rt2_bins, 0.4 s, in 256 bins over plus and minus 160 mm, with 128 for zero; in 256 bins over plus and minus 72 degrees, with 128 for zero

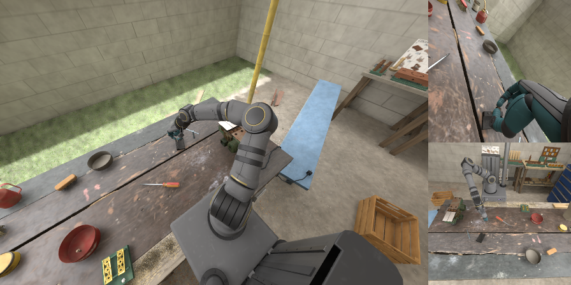R 509 -35 968, -8 -1 -100, 86 51 -8, 1, tips 15 28 90, 15 47 92, 6 37 57. Base. Head -38 52. Camera -1 111 1560, 49 -39 -78, -62 -78 0

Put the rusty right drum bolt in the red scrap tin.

0 126 178 122 128 127 136 253 128 128 128 128 128 128 128 128 128 128 128 128 128 128
